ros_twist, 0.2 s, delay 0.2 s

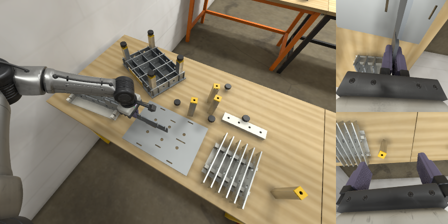R 480 -450 310, 0 0 -100, 0 -100 0, 94. L 460 299 118, 0 1 -100, -100 6 0, 5. Base. Head 23 60. Camera 221 26 704, 46 19 -87, 39 -92 0

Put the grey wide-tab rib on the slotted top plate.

right_twist: {linear: {x: 0.000, y: 0.000, z: 0.000}, angular: {x: 0.00, y: 0.00, z: 0.00}}
right_gripper: {position: 0.094}
left_twist: {linear: {x: 0.011, y: -0.224, z: -0.011}, angular: {x: -0.02, y: -0.01, z: -0.06}}
left_gripper: {position: 0.000}
cmd_vel: {linear: {x: 0.000, y: 0.000}, angular: {z: 0.00}}
head: {pan: 0.00, tilt: 0.00}
